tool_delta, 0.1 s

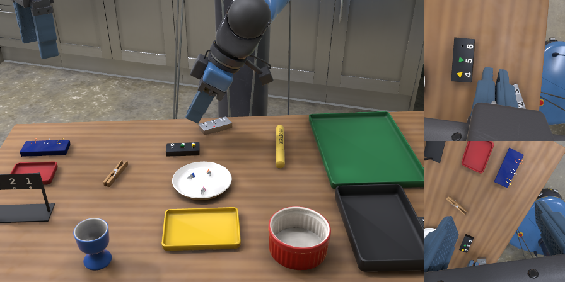R -312 315 808, -1 100 -7, -57 5 82, 94. L -50 486 842, -47 88 4, 8 0 100, 6. Camera 547, -2 55 84, 100 3 0

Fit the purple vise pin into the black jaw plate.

R500500500 L519477510500500501494
